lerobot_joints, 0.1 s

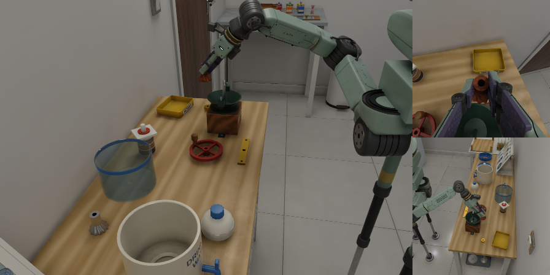R joints 88 104 -60 105 -95 83 41, 730 -286 214, 62 -22 -75, -34 -94 0, 22. Torso joints 538. Base. Camera 573 771 623, 13 -83 -55, -99 -13 -5
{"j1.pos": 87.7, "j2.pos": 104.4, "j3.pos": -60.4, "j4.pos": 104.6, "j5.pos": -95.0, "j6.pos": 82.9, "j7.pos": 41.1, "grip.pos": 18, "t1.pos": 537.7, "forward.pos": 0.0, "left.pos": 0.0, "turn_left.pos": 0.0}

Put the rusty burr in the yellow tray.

{"j1.pos": 84.0, "j2.pos": 100.9, "j3.pos": -64.1, "j4.pos": 97.5, "j5.pos": -96.4, "j6.pos": 78.3, "j7.pos": 31.0, "grip.pos": 12, "t1.pos": 537.7, "forward.pos": 0.0, "left.pos": 0.1, "turn_left.pos": 0.0}
